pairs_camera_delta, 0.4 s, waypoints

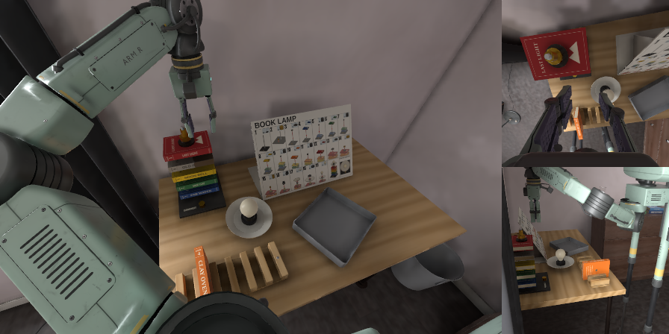R -132 -109 525, 1 72 69, 99 -12 11, 46. Base. Head -20 44. Camera 623, 0 -72 -70

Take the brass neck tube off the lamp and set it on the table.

position x=-68 y=-34 z=+36 rotation rx=+0.6 ry=+12.8 rz=+13.0 grip=-3 | base forward=+0 left=+0 turn_left=+0.0 | head pan=+0.0 tilt=-0.1
